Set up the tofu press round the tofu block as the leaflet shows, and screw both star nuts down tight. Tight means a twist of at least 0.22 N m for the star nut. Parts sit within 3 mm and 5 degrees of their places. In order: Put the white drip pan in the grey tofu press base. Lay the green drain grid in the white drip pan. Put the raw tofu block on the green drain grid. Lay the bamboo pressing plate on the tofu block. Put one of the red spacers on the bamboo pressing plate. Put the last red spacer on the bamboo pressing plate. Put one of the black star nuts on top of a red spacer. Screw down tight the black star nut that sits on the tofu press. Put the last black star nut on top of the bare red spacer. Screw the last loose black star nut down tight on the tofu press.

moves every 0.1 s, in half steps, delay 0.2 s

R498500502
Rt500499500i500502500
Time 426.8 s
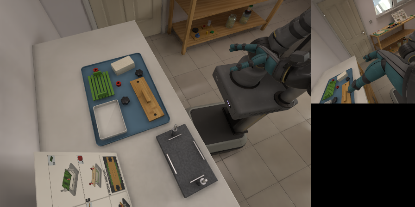C560 R561590340410538520525508596080t513490603i518589604m503589605e636565372

Rt500493497i500508496m500505498
Rt499487493i500515491m500512493
Rt500483488i500518487m500516489
Rt499485488i500516488m500516488
Ri500511490
Rt501496495i500505495m500506495
Rt501498498
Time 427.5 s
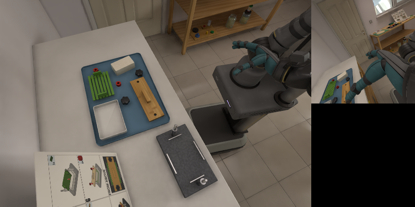C560 R561590340410538521525508596080t512470590i518609591m503608593e636565372

hold
B503496503
B510487511
B519475522
B528465532
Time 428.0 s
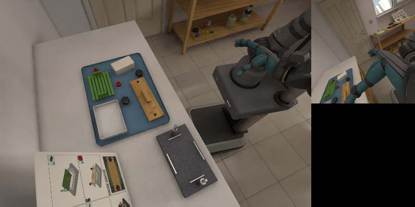C560 R560590341409537519524508597080t513469589i518610590m503611591e635565374

B534458538
B536455540
B534456539
B530461534
B523471526
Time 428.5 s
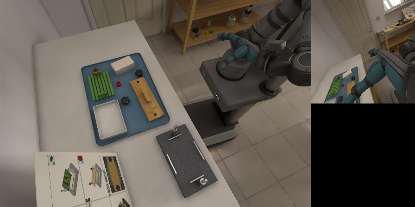C560 R547590349408538509512508599080t513469589i518610589m503611591e615565392

B514483516
hold
hold
hold
hold
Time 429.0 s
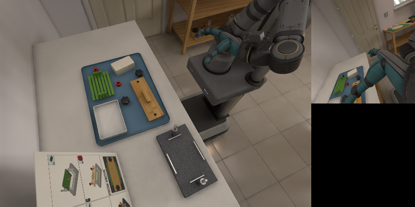C560 R539590352407538502506508600080t513469589i518610589m503611591e607565398

hold
R484520497501496496500t500502502i500499500
R467542492499488492500t500507505i500495503m500497501
R440568486502470478500t500502502i500498502m500498502
R418584480504450466500t500505504i500496503m500497502
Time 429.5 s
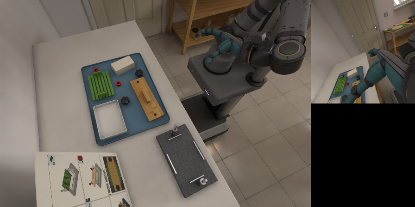C560 R537593351408539500504507600080t513470590i518609590m503610591e606565397

R405588476510434453500t500515509i499490506m500494503
R397582474515424448500t500500501i500499500m500500501
R395572472521418447500t500508504i500494503m500497502
R394564470527416450500t500491494i501505497m500502500
R392560465534416455500i500504498
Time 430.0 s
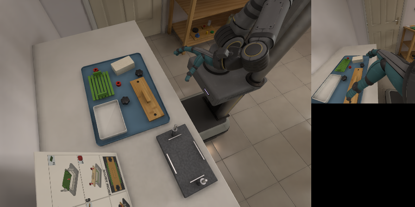C560 R520611345430565470466505594080t513479597i517603594m503606594e600563402

R391556463539418460500
R389556463544418465500t500497498
R389554461548418470500
R385554458551418476500
R384556454552418482500
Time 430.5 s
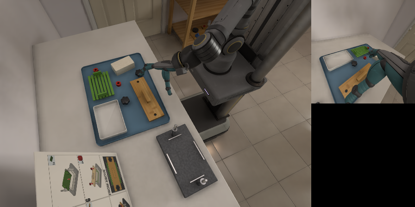C560 R499625337479591465418503557080t512472592i518607592m503607594e577562397

R380560451555418489500
R379562449555418497500
R379564449552422503500
R386564452547430508500
R407556462537446510500
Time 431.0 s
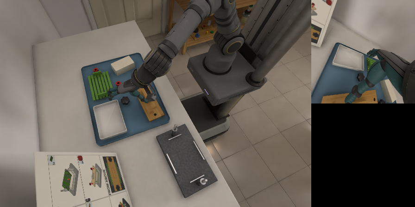C560 R471640326501600505400502493080t512472592i517607592m503607594e546577387

R433544474525462510500
R462526487513480508500
hold
hold
hold
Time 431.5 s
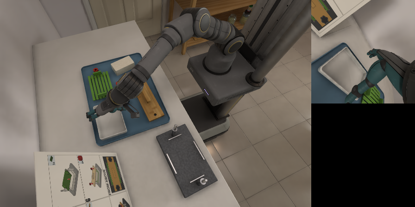C560 R457649321492597523406501467080t512472592i517607592m503607594e536591380

hold
hold
hold
R498496500
hold
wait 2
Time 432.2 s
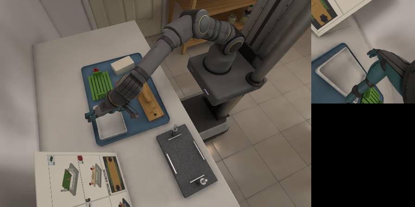C560 R457648321492597523406500467080t512472592i517607592m503607594e536591380

R497520508500498500500
R492542513500496498500
R489564516
R487568516498496500500
R491556515
R494538513t500502502i500498502m500497502
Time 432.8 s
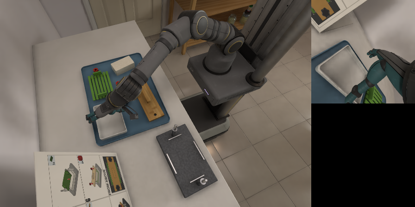C560 R455658323492597523406501465080t512472592i517607592m503607594e534593381

R499522508500500500500t500507506i500493506m500492506
R499512504t500511507i500489508m500488508
Rt500510506i500488508m500488508
Rt501504503i500496503m500500499
Rt501501500i500498500
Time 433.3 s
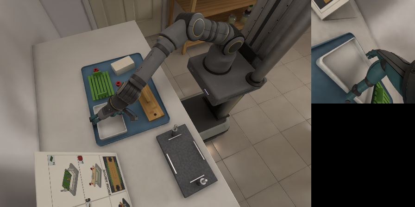C560 R455663324492597522407500464080t512478597i517600598m503599601e533594381

Rt501502500i500497500
Rt500507503i500492503m500496502
Rt500508504i500492504m500495503
Rt500508504i500491504m500495503
Rt500510504i500491504
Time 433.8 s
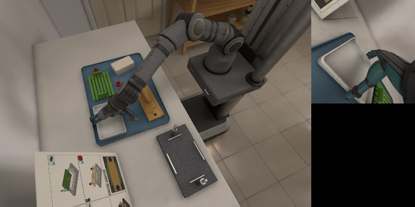C560 R455663324491597522407500464080t512479597i517599599m503598600e533594381

Rt500511504i500491504m500496501
Rt500512504i500490504
Rt500513505i500489505m500495502
R500498502
R500480500t500514505i500487505m500493502
R506456499
R526428488t500516506i500486505
R553412476t500517506i500485505
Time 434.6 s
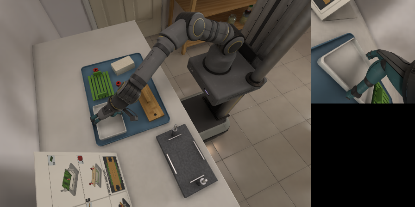C560 R455659324492597522407500464080t513480598i518598599m503598601e534593381

R582410461500498500500t500519506m500493501
R602416450
R617428443500496498500t501521507i499484505m500493502
R624438438t500522507i499483505m500492502
R628446437500496498500t501523507
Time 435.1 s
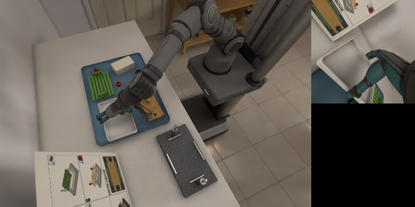C560 R475641314491597522407500463080t513480598i518598599m503598601e543582382

R630454437t501525507i500483505
R630460437500496500500
R633466435
R633474435500496500500
R633482435
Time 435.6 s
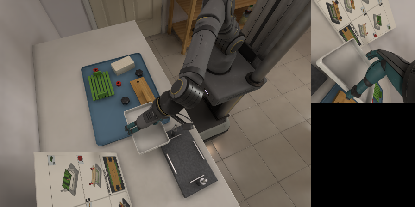C560 R501632301490597522408500460080t513480598i518597599m504597601e554576378

R624490440500498498500
R613496444500498498500
R591500457
R566502469500498500500
R537502484
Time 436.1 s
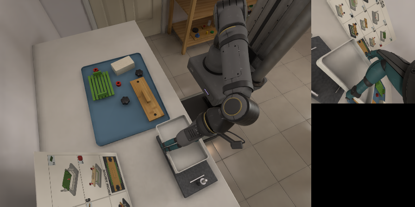C560 R529630287490597522409500459080t513480598i518597599m504597601e560577369

hold
hold
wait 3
R497500504
hold
hold
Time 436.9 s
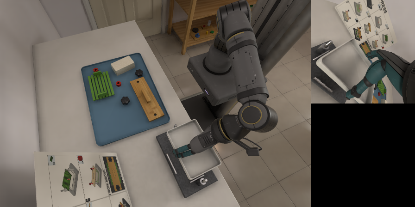C560 R533631286490597522409500458080t513480598i518597599m504597601e562578367

R498498502
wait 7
R496498499492500501500
R495504495484500501500
R493526495482498501500
R495554495486498502500
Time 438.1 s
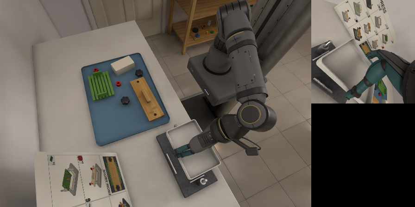C560 R532631285490598516409497458080t513480598i518597599m504597601e562577369

R496576497
R498586500t501526507i499483505
R500584502498500500500
R500576502
R500560502
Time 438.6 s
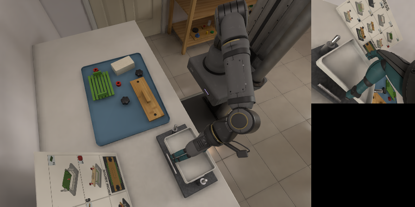C560 R531648284489599511409495458080t513480598i518597599m504597601e560579368

R500544502
R497524508
R496510511
R494500513
R496498511
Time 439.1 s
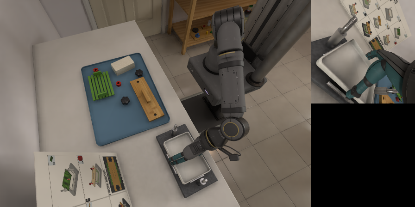C560 R531656285489599511409494458080t513480598i518597599m504597601e558581366

R500498510
R505500509502500498500
R507504507t498526507m500493501
R506506503505502497500
R502510502507502497500
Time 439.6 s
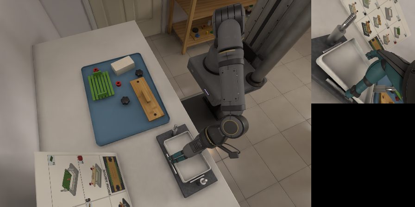C560 R532656286489599512410495458080t514481598i518598599m504598600e559580367

R500510502509500495500
R498508500
R498506500t499518506i499486505m500493502
R496502499t499506502i500495502m500498500
R496498499t500499500i500501500m500501500
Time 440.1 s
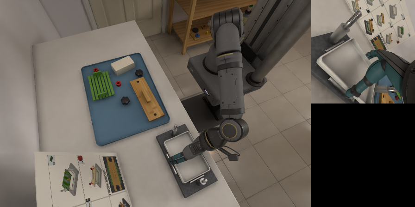C560 R532658286491598516409499458080t514481599i518599599m504598600e558582365

Rt499499499i500502499m500502499
Rt500499499i500502498m500502498
R500498500t500498499i500502498m500503498
Rt498495496i500506495m500505495
Rt500495496i500505496m500505496
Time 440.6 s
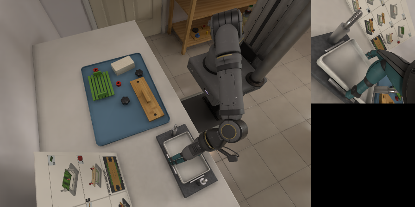C560 R532658285491598516409499458080t514478597i519601597m504601598e558582365

Rt500496497
Rm499502499
R498486502i499500500
R498466502
R478452510498506500500t500505503i499495504m500495504
